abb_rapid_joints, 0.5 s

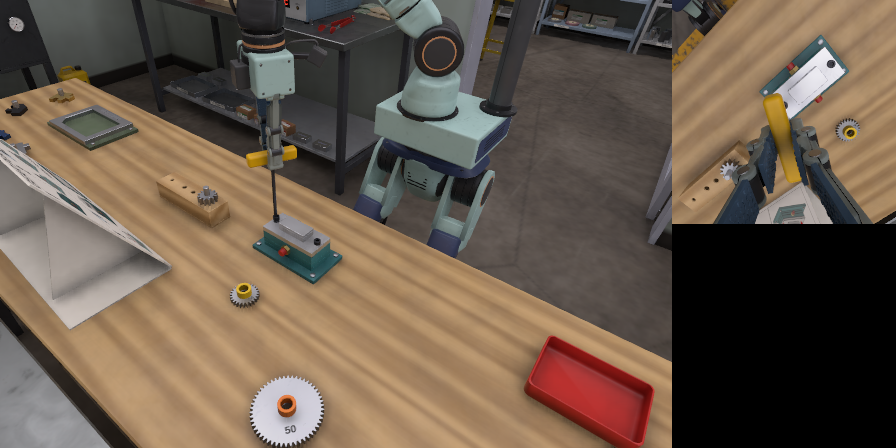R joints 58 43 77 99 -43 75 -126, 502 -55 206, 0 0 -100, 44 90 0, 17. Torso joints 370. Base. Camera 964 439 596, -62 -47 -63, -62 78 3
MoveAbsJ [58.5,42.6,76.9,98.8,-43.1,74.8,-126.0], vmax, fine, tool0;
g_MoveTo 16.7;
Set_torso [369.7];
Set_base [0.0,0.0,0.0];

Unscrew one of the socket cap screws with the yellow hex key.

MoveAbsJ [59.4,46.2,80.0,99.2,-46.6,76.2,-143.0], vmax, fine, tool0;
g_MoveTo 0.1;
Set_base [-0.1,0.1,0.0];
